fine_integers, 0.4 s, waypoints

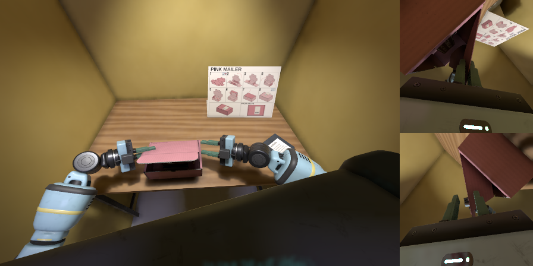R 443 -112 144, 54 80 -26, -56 11 -82, 33. L 488 99 133, 22 -93 -30, 56 -13 82, 7. Base. Camera 146 -19 605, 63 -16 -76, -24 -97 0
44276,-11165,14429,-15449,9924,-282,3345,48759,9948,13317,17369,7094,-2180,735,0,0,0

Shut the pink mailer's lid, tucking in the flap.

43341,-11649,20671,-15795,10890,-49,5528,48670,9874,13159,17339,7103,-2282,0,6,10,0
